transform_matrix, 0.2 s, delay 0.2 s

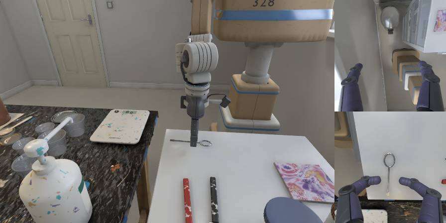R 470 -300 175, -1 0 -100, 100 -3 -1, 37, tips 0 -28 130, 0 26 131. L 455 280 416, 0 0 -100, 0 -100 0, 126, tips 0 75 146, 0 -74 147. Camera 914 -324 514, -87 -10 -49, -11 99 -1
right matrix: 0.032 0.999 -0.005 0.470 0.999 -0.032 -0.003 -0.300 -0.004 -0.005 -1.000 0.175; gripper: 0.037; thumb: 0.000 -0.028 0.130; index: 0.000 0.026 0.131
left matrix: 1.000 0.000 -0.002 0.455 0.000 -1.000 0.000 0.280 -0.002 0.000 -1.000 0.416; gripper: 0.126; thumb: 0.000 0.075 0.146; index: 0.000 -0.074 0.147

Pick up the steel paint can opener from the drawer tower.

right matrix: 0.032 0.999 -0.005 0.469 0.999 -0.033 -0.004 -0.296 -0.004 -0.005 -1.000 0.173; gripper: 0.027; thumb: 0.000 -0.023 0.130; index: 0.000 0.021 0.131
left matrix: 1.000 0.000 -0.002 0.455 0.000 -1.000 0.001 0.280 -0.002 -0.001 -1.000 0.416
